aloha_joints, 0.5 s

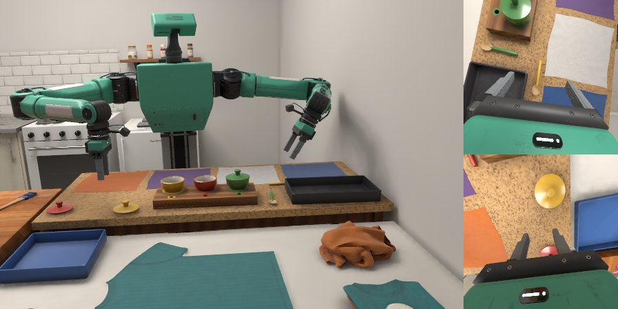R joints 85 52 -88 105 -95 88 -31, 575 -265 119, 1 0 -100, 100 -10 1, 50. L joints 54 79 -57 105 112 -80 105, 492 407 130, -4 -50 -86, -100 10 -1, 110. Torso joints 661. Base. Camera 1919 -21 503, -96 14 -25, 15 99 -3
[0.951, 1.386, -0.998, 1.827, 1.963, -1.396, 1.833, 1.00, 1.478, 0.901, -1.534, 1.837, -1.650, 1.543, -0.538, 0.45, 0.661, 0.000, 0.000, 0.000]

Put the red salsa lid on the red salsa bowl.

[0.952, 1.385, -0.998, 1.826, 1.962, -1.397, 1.834, 1.00, 1.454, 1.086, -1.553, 1.764, -1.655, 1.496, -0.793, 0.45, 0.661, 0.000, 0.000, 0.000]
